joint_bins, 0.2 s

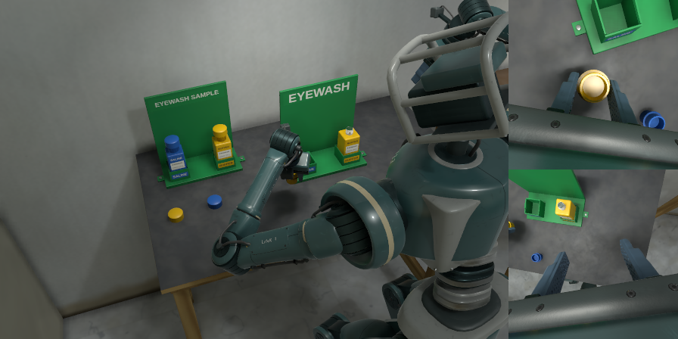R joints 126 66 -72 127 -67 106 60, 326 -242 350, 41 6 -91, 13 -99 0, 73. L joints 46 38 -43 123 -121 97 19, 433 115 85, 29 -29 -91, -69 -72 1, 41. Torso joints 323. Base. Camera -393 670 997, 66 -35 -66, -51 -86 -6

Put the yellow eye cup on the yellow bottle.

128 128 128 128 128 128 128 168 146 103 114 120 123 139 146 84 129 128 128 128
